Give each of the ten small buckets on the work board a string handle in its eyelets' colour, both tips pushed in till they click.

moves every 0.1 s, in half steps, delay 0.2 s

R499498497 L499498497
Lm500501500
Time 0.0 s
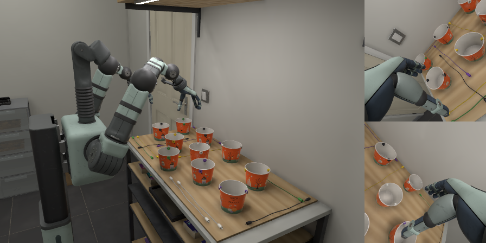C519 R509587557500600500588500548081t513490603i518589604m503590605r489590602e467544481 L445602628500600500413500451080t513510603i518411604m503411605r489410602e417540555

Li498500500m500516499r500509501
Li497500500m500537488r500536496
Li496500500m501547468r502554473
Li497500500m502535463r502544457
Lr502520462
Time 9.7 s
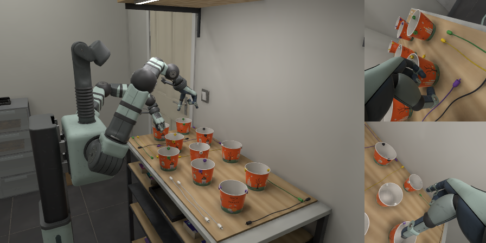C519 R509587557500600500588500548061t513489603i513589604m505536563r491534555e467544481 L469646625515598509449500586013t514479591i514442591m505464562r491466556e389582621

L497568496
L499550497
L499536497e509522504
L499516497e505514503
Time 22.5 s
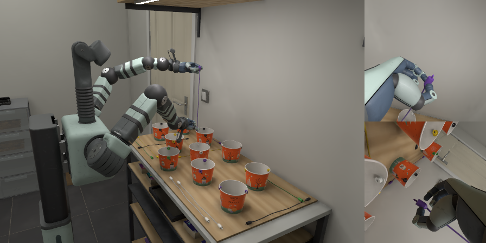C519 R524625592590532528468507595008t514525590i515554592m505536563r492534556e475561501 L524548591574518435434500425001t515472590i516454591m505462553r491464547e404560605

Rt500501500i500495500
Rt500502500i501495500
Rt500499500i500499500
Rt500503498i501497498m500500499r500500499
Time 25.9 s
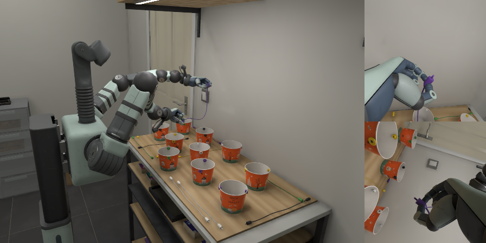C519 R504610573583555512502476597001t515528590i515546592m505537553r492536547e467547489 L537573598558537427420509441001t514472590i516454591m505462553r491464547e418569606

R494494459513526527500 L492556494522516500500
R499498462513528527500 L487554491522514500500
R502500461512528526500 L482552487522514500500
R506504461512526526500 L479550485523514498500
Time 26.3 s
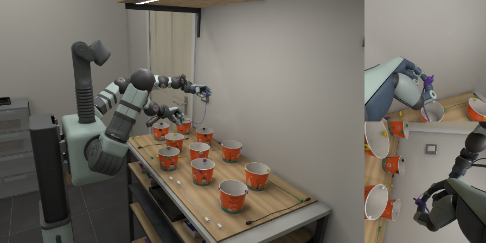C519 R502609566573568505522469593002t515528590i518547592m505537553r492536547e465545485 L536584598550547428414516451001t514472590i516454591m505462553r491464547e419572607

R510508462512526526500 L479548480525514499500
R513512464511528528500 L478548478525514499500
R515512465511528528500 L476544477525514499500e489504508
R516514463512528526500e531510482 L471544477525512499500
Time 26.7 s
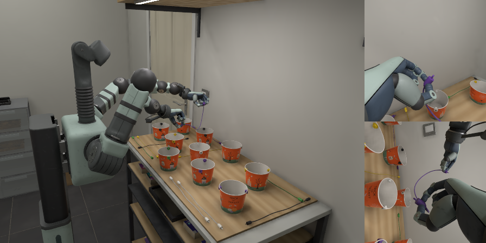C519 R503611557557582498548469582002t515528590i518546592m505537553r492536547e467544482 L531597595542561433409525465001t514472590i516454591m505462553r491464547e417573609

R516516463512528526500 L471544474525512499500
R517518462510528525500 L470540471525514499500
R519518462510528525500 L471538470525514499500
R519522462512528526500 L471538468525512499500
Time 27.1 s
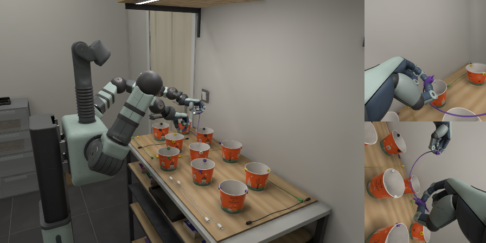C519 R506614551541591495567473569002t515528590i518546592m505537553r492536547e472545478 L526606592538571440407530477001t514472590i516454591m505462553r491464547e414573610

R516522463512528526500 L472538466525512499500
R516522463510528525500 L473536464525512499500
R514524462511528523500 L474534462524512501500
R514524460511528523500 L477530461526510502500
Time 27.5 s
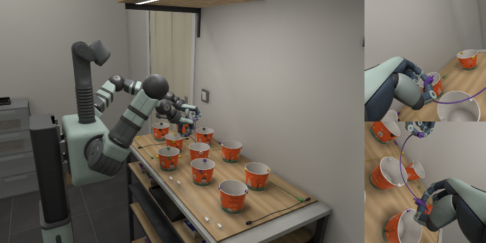C519 R510619543520598496585485550002t515528590i518546592m505537553r492536547e478547473 L520616585532582452406534494001t514472590i516454591m505462553r491464547e411570610

R512522459511530523500 L480530461526510502500
R509522460511530523500t502508497 L482528460526510502500
R505522460511530523500 L483526458526510502500
R501522458512530521500 L485524459524508501500
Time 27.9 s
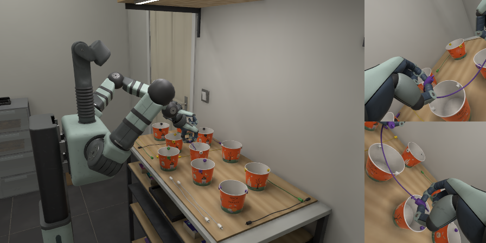C519 R512625535502600502596498529002t515528590i518546592m505537553r492536547e483550468 L515623578528590466406533508001t514472590i516454591m505462553r491464547e411566607

R499520457512530521500 L489524459523508503500
R495520457512530521500e512510463 L493522456525508504500
R490518457512530521500e505506462 L496520455525508504500
R485516454512532520500 L500516455525506504500
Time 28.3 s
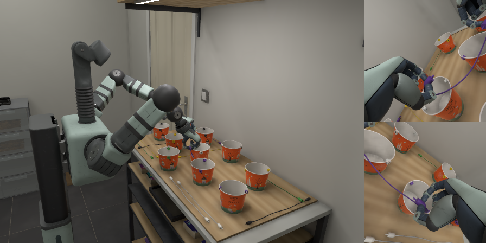C519 R512629527487598511599512508002t516528591i518546592m505537553r492536547e488553461 L512629570525595480406529519001t514472590i516454591m505462553r491464547e414561602

R479514453512532520500 L505514454524504505500
R474510453511532519500 L512512454521504506500
R471508456512530517500 L517510457521504506500
R471506463509526513500 L515508465518502505500
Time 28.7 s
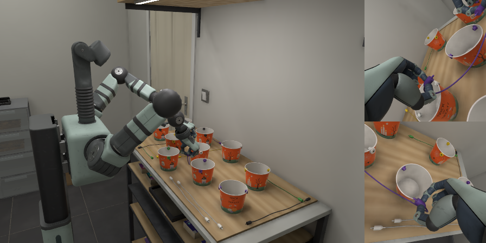C519 R509633518477594524595527487002t516528591i518546592m505537553r492536547e489555451 L513632561521598497406521528001t514472590i516454591m505462553r491464547e421556592

R476506472508520511500 L512504472514502503500
R485502486504510506500t502509496 L503502486
L499500497
hold
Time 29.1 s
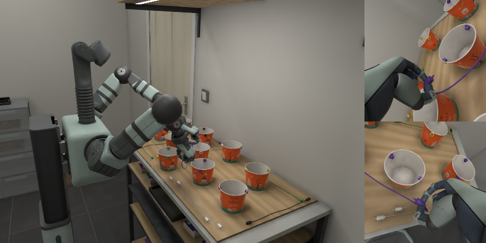C519 R504634511473590535589537473002t516528591i518546592m505537553r492536547e489557442 L517634554518598508406514532001t514472590i516454591m505462553r491464547e427554581

hold
hold
hold
L496498500
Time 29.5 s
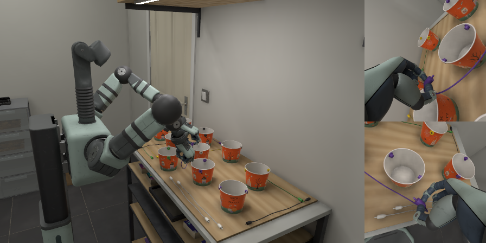C519 R504634511473590535589538473002t516528591i518546592m505537553r492536547e489557442 L517634555518598508406514532001t514472590i516454591m505462553r491464547e428554581

R496498503 L494498504
hold
L496498503
hold
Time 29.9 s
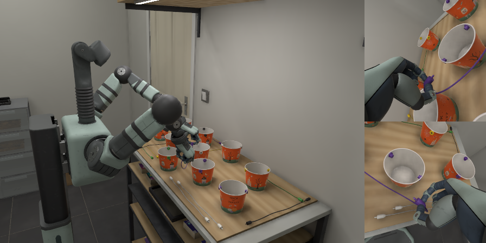C519 R504634511473590535589538473002t516528591i518546592m505537553r492536547e489557442 L516634555518598508406514532001t514472590i516454591m505462553r491464547e428554581

hold
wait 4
R507514495492504503500 L508516497499494502500
R520530492484506505500 L519534494497488501500
R532544489479506507500 L532548489496484500500
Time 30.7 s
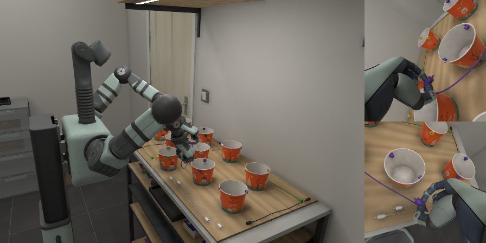C519 R504634512473590535589538473002t516528591i518546592m505537553r492536547e489557442 L516634555518598508406514532001t514472590i516454591m505462553r491464547e427554581

R540548487476508508500e512502555 L538554486494484499500
R547544483481506506500e512506544 L545550482496488500500
R548536484490502502500 L546540480
R545526487 L540526478
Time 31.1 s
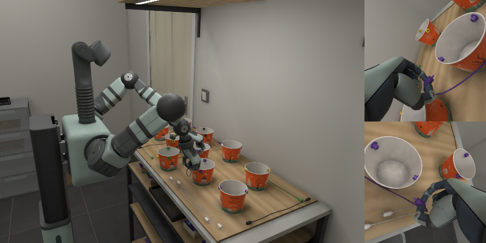C519 R510643509469592523585538464002t516528591i518546592m505537553r492536547e492558451 L523643553516598507403515522001t514472590i516454591m505462553r491464547e436560577

R538518492 L533516479
R521508497500502500500 L518506487
L504502497
hold
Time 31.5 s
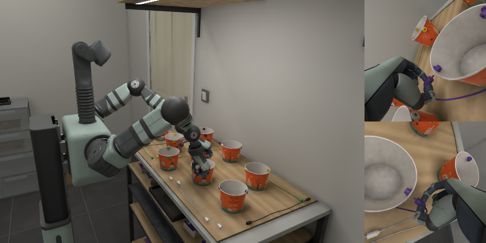C519 R521649506468593520584537461002t516528591i518546592m505537553r492536547e495561454 L533650548516598507403514519001t514472590i516454591m505462553r491464547e444567572

hold
hold
hold
hold
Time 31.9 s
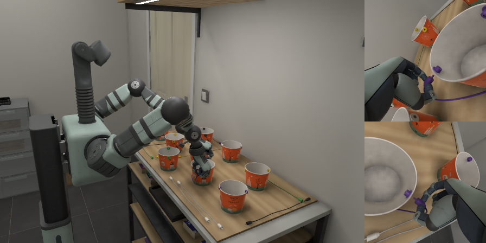C519 R521649506468593520584537461002t516528591i518546592m505537553r492536547e495562454 L533650548516598507403515519001t514472590i516454591m505462553r491464547e445568572

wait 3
R498498504 L496496498
R498498508500498500500 L496496496498498499500
R499498511 L495498493
R500498509 L495498493
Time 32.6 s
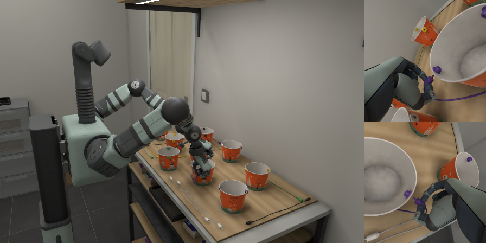C519 R521649506468593520584537460002t516528591i518546592m505537553r492536547e495562454 L533650548516598507403515519001t514472590i516454591m505462553r491464547e445568572

R499498511 L496498491
R499498511 L494498490
L496498491
Rt503510495i500490494
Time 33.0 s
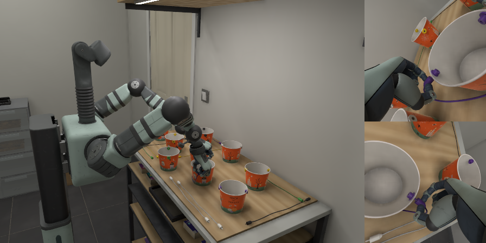C519 R521649508468593519584537461002t516528591i518546592m505537553r492536547e495562456 L532650547517598506403515518001t514472590i516454591m505462553r491464547e445567571

Rt504512494i500489493
Rt504514493i502488492
Rt503515492i503487492
Rt502517491i503486491
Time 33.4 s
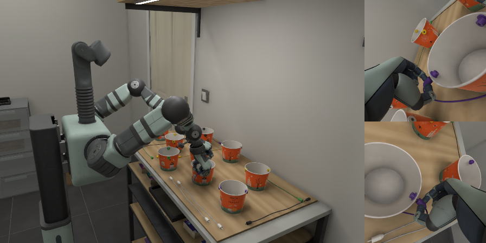C519 R522649509468593519584537461002t516528591i515546592m505537553r492536547e495562457 L532650546517598506403515518001t514472590i516454591m505462553r491464547e445567570

R498500504t502517490i504485490
hold
hold
hold
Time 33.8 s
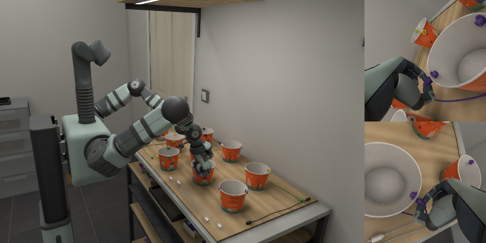C519 R522649509468593520584537461001t517528591i516546592m505537553r492536547e495562457 L532650546517598506403515518001t513472590i516454591m505462553r491464547e445567570

hold
hold
R498500504501498503500
R499500502504494513500 L495500497496502487500
R502500501509488522500 L495500497494500477500
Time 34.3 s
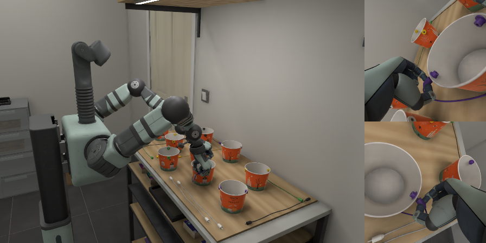C519 R522649509468593520584537461001t517528591i515546592m505537553r492536547e495562457 L532650546517598506403515518001t513472590i516454591m505462553r491464547e445567570

R502502501504482504500 L496500496498500495500
R501502503499482479500 L498500495504500518500
R498500504494488468500 L498500495509502531500
R496500503493496470500 L496500494507502530500
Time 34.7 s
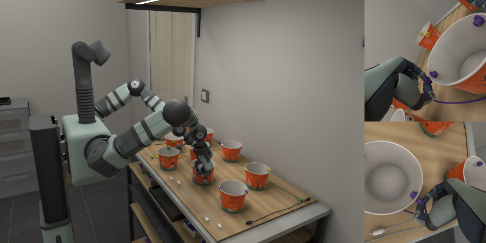C519 R522649509459589521583546468001t518528591i516546592m505537553r492536547e496563454 L532650546525597504405524517001t513472590i516453591m505462553r491464547e444567573

R498500504499500493500 L496500494503500508500
R498500504505500516500 L496500496496500485500
R498500504504500518500t500517491 L494498495495500484500
Lt505486494
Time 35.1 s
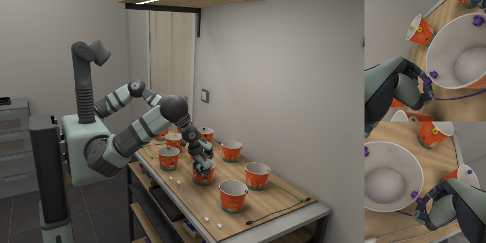C519 R522649509474595516591530472001t518528590i516546592m505537553r492536547e494561456 L532650546508599509402507518001t513472590i516453591m505462553r491464547e446568568

L496498494499502497500
R496500503
L496500496
hold
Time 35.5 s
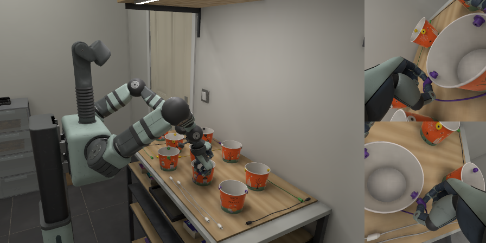C519 R522649509467593518589537473001t517528591i515546592m505537553r492536547e495562454 L532650546516599507403514518001t514472590i516454591m505462553r491464547e445567570

hold
hold
hold
hold
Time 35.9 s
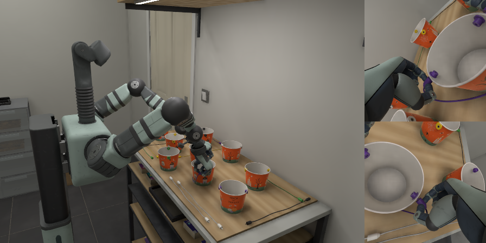C519 R523649509467593518589537473001t516528591i515546592m505537553r492536547e495562454 L532650546516598507403515518001t514472590i516454591m505462553r491464547e445567570

hold
hold
hold
R498500504504496515500 L496500494496500487500e500508518
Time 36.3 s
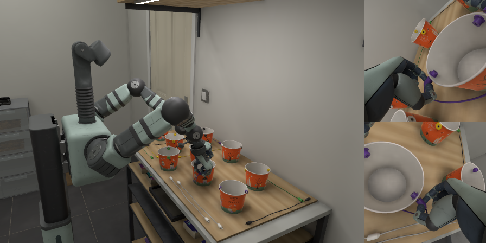C519 R522649509467593518589537473001t516528591i515546592m505537553r492536547e495562454 L532650546516598507403515518001t515472590i516454591m505462553r491464547e445567570

R500502504506492523500 L495500493494500477500
R501500507504488506500 L495500493499500493500
R498500508498488481500 L496500489504502518500
R496498507494492468500 L497500487506502532500
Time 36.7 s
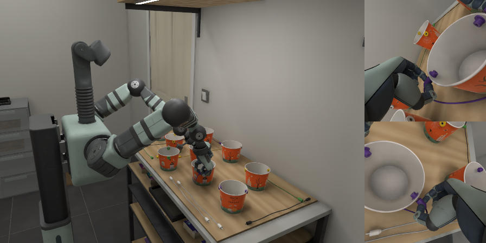C519 R522649509458589519586545476001t516528591i515546592m505537553r492536547e496563452 L532650546524597505404523518001t515472590i516454591m505462553r491464547e445568573

R496498507493498470500i504484488 L495500488504500531500
R497500510499500493500 L494500490501500507500
R499500511504500518500 L494500490496502482500
R500500509508500533500 L492500489493502470500
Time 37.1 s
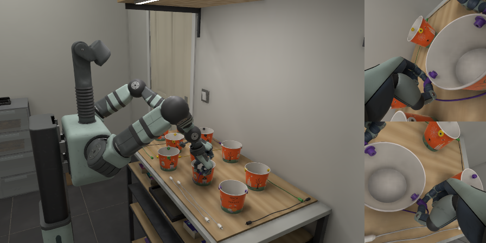C519 R523649509473595514593530479001t514529590i515547592m505537553r492536547e494561455 L532650545508599508402506518001t515472590i516454591m505462553r491464547e446568568

R499500506507500530500 L492500489493502470500
R499498506502498505500 L494500490497502492500
R497498505497498483500 L496500491503500517500
R495498506496500482500 L496500491503500517500
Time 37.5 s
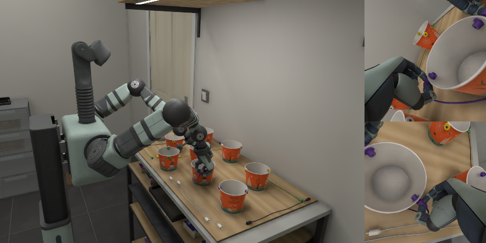C519 R523649510457589518587546480001t514529590i515547592m505537553r492536547e496563453 L532650545524597505404523518001t514472590i516454591m505462553r491464547e445567572

hold
L496500494499502502500
L496500494
hold
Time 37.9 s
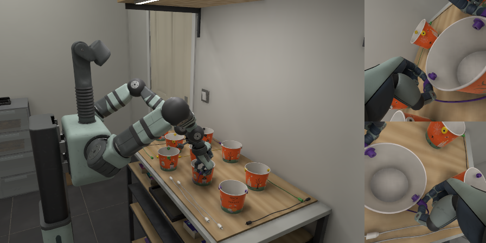C519 R523649510465592516590538480001t514529590i515547592m505537553r492536547e495562454 L532650545517598507403516518001t514472590i516454591m505462553r491464547e445567570

hold
hold
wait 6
R498500504504500513500 L495500493497500487500
R498500504506500523500 L495500493494500477500
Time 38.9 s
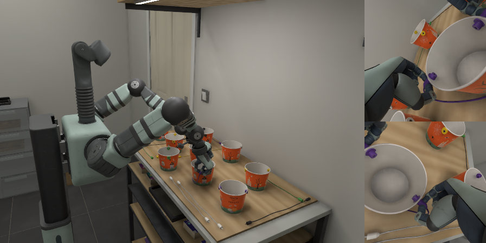C519 R523649510465592516590538480001t514529590i515547592m505537553r492536547e495562454 L532650545517598506403515518001t514472590i516454591m505462553r491464547e445567570

R498500504502502505500 L495502493498500495500
R497500505496502482500 L497502492504502518500
R495498506492500467500e494490526 L497500492508502533500
R496498507493500470500 L496500491507500530500
